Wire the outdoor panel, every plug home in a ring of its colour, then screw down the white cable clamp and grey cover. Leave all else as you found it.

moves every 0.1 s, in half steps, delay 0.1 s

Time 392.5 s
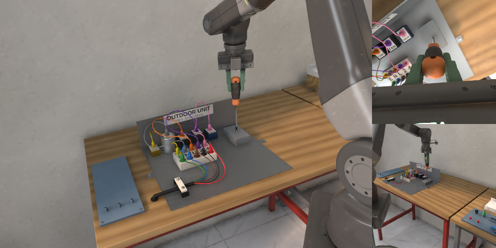C528 R536592478502600504598499479031e556488397

R501504496500620500500
R501504496500616500500
R501504496498588500500
R501504496498558500500
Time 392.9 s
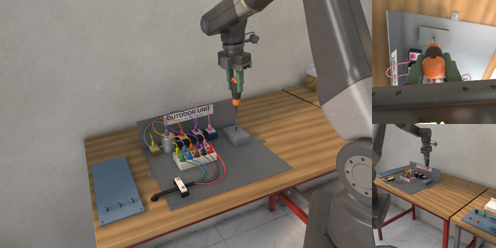C528 R536592478504600502549499413031e555489399

R501504496500544500500
R501504496500542500500
R501504496500540500500
R501504496498546500500
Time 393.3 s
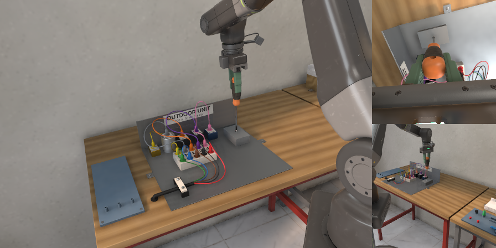C528 R536592478505600500519499402031e555489399

R501504496498574500500
R501504496500602502500
R501504494500616502500
R501504496500612500500
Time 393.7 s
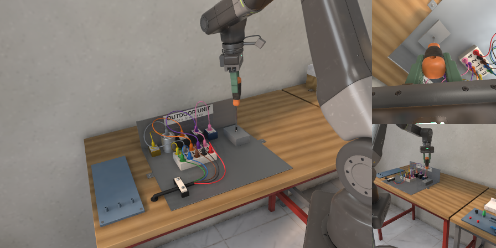C528 R536592478504600498471499404031e555490400

R499504496498572500500
hold
R501504496500506502500
hold
